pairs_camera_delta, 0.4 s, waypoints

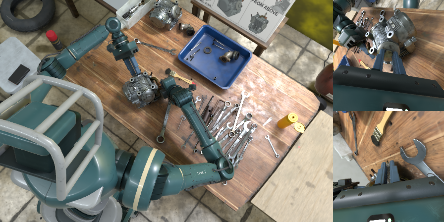R -14 -120 1165, -36 -34 87, 35 81 46, 9. L -135 -170 1118, 41 86 30, -73 12 67, 22. Base. Camera 1098, 2 -31 -95

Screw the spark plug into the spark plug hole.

R: position x=+0 y=+0 z=+1 rotation rx=-3.7 ry=+2.4 rz=-0.7 grip=-9 | L: position x=+0 y=+1 z=+0 rotation rx=+0.1 ry=+0.6 rz=+0.2 grip=-12 | base forward=+0 left=+0 turn_left=+0.0
